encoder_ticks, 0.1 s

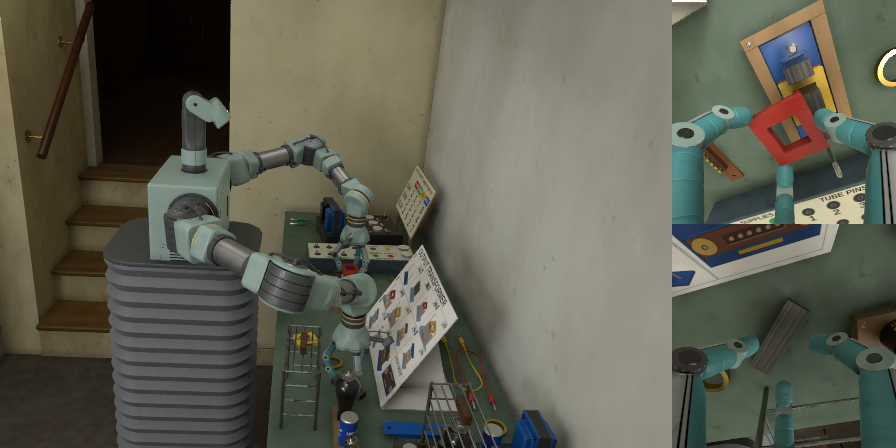R joints 95 53 -117 110 -118 79 -11, 450 -293 902, 0 0 -100, -70 -72 0, 54, tips 0 -35 146, 31 17 146, -31 17 146. L joints 102 39 -117 103 -108 82 -137, 497 215 958, 0 0 -100, -99 -11 0, 66, tips 0 39 146, 36 -21 146, -36 -20 146. Torso joints 418. Base. Camera 288 -1503 1779, 8 93 -36, 100 -5 8
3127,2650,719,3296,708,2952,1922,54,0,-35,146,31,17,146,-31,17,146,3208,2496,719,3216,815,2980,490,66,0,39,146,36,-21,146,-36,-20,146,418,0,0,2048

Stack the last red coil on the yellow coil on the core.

3127,2650,719,3296,708,2952,1922,54,0,-35,146,31,17,147,-31,17,147,3216,2509,709,3236,814,2974,425,51,0,28,143,18,-13,142,-17,-13,141,418,0,0,2048
